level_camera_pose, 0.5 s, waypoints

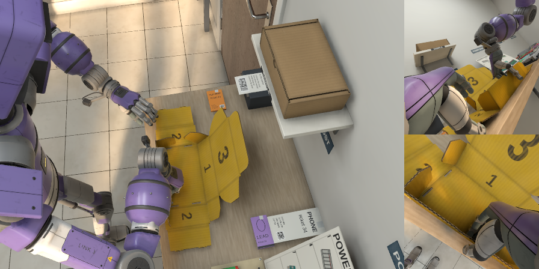R -149 1194 472, -46 88 -8, 87 47 16, 12, tips 15 32 124, 21 58 124, 4 58 123, -13 57 122. L -209 1148 679, 58 71 -40, -58 71 41, 65, tips 15 -7 124, 21 -87 125, 4 -87 126, -12 -88 122. Base. Camera 1214, -1 88 48, 100 2 0
R463799368454588492587547516012t500500500i500500500m500500500r500500500 L448787420558571460442571541065t500500500i500500500m500500500r500500500 B500500500

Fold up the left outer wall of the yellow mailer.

R463795368445583492582555514014t500501500i501504501m500505502r500502500 L453791416564568465440573533065
